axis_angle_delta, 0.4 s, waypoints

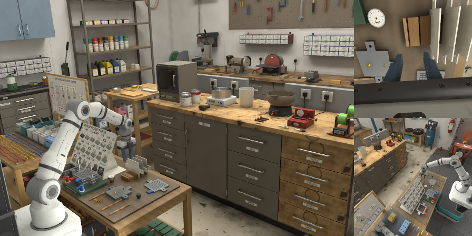R 634 143 162, -1 0 -100, 100 0 -1, 37. Base. Camera -426 -1359 954, 68 68 -29, 70 -72 -5

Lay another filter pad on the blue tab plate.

position: 4.9 1.9 -1.3; rotation: -0.06 -0.74 -0.67 0.3; gripper: 1.8
base: 0.0 0.0 0.0
